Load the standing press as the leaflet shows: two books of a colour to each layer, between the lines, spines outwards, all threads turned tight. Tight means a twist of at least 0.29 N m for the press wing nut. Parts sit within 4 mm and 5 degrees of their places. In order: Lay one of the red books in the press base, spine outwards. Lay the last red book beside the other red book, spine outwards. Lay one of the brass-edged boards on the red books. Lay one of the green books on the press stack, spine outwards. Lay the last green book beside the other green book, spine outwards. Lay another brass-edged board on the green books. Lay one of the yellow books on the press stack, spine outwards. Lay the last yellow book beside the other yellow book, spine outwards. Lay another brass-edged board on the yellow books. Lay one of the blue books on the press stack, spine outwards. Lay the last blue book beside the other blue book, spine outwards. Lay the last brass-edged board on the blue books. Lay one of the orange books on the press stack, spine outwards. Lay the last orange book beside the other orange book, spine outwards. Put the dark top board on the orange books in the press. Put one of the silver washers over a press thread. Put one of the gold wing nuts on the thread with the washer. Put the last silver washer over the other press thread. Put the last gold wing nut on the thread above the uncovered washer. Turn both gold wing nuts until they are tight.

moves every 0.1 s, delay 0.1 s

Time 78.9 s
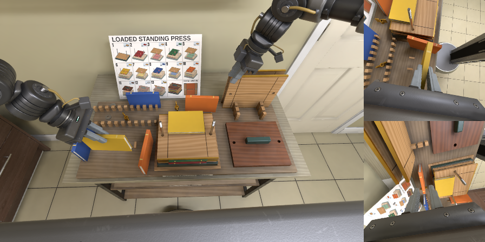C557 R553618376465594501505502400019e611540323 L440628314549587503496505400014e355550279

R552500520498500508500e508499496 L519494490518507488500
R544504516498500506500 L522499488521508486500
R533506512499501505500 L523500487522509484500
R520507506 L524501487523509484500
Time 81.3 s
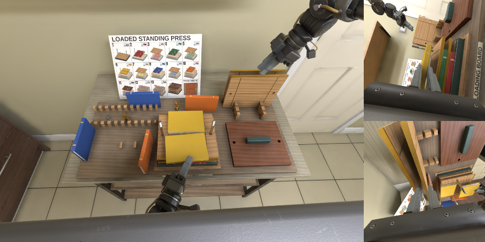C557 R577620385453588498504500400019e611542323 L509649306543501590500600499014e418643240

hold
hold
R500503500 L501502499500501500500
R500507500 L501506499500502500500
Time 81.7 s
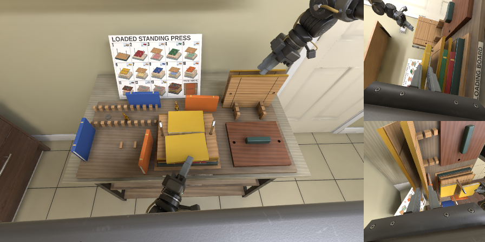C557 R577620385453588498504500400019e611542323 L509649306544500590500600500014e418643240

R500513499 L501512500500503500500
R499518499 L502515500500503500500
R500522500 L502513500500503500500
R500521500 L502509500499502500510
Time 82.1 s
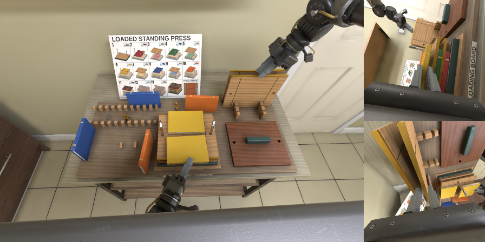C557 R577626384453588498504500400019e611546324 L510654306547501588500600499014e417642241

R500517499 L500506500
R500510500500500500481
R500505500
hold
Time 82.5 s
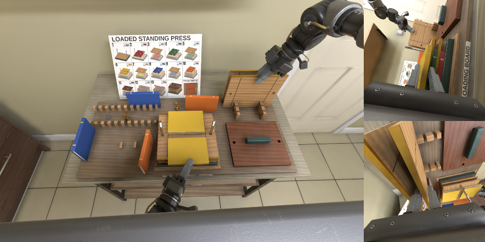C557 R577632385453588498504500400014e609550324 L510656306548501588500600498024e417642241

hold
R500500500 L500500499
L500500494
L499500489501500500500
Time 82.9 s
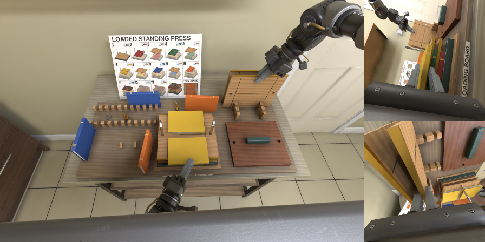C557 R577632385453588498504500400008e610550324 L510656306548501588500600498024e417642241

L498498486
L497495487501500500500e497500496
R500496500 L498490492501500500500
R500491500 L500487498
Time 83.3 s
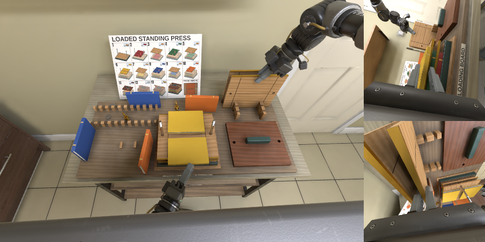C557 R577632385453588498504500400008e610550324 L509655300548500588500600500024e416642238

R500481500 L500490504
R500472499 L499496508
R500465495 L499499512
R499463490 L499500515
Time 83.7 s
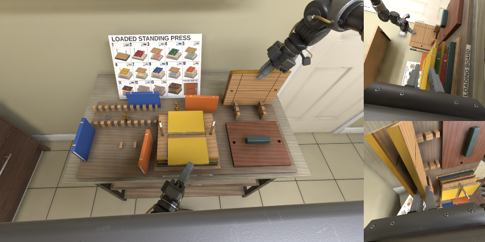C557 R577624384453588498504500400008e612543323 L509651302548500588500600500023e415642240

R500468484 L500500513
R501476481 L500500508
R500485484 L500500504
R500491487 L499500501
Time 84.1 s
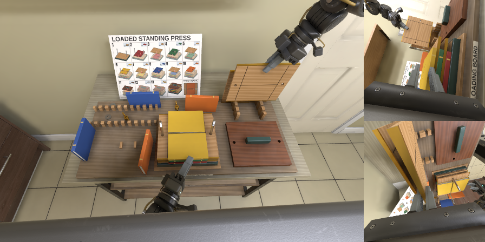C557 R577613378454589498504500400008e619538317 L509651307548500588500600500023e415642243

L500500494
R500498498 L500500489
L500500490
hold
